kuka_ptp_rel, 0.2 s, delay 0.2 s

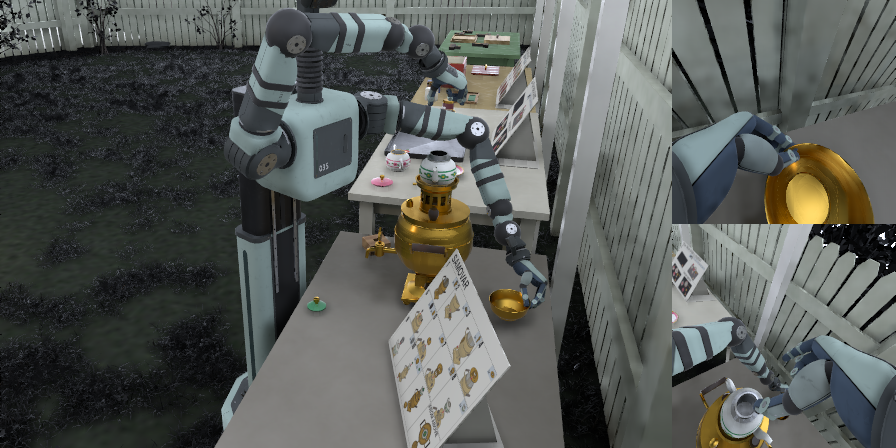R joints 158 4 67 96 11 -34 9, 330 187 1241, -30 29 -91, 70 71 0, 43, tips 13 1 104, 13 77 105, 5 37 62, -8 34 56. L joints 81 44 39 75 -15 5 -4, 584 245 745, 18 -73 -66, -88 -42 22, 0, tips 13 -34 104, 18 -43 105, 4 -43 104, -11 -39 101. Torso joints 731. Base. Camera 1058 -1068 1611, -59 68 -44, 76 65 0

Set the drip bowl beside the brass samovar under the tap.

R: GRIP(43.2)
L: PTP_REL {A1 2.18, A2 0.95, A3 -0.43, A4 2.27, A5 1.09, A6 0.44, A7 -0.15}
